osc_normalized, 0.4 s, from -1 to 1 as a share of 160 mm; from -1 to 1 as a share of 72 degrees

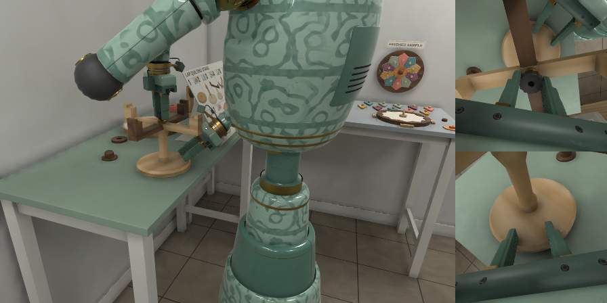R 297 111 35, 41 72 -56, 87 -49 0, 44. L 331 168 173, 0 0 -100, -99 17 0, 32. Base. Camera -398 754 434, 58 -72 -38, -77 -63 2

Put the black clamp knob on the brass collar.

[0.000, 0.000, 0.000, 0.000, 0.000, 0.000, 0.20, 0.000, -0.005, -0.001, 0.004, 0.000, -0.003, 0.09, 0.000, 0.000, 0.000]
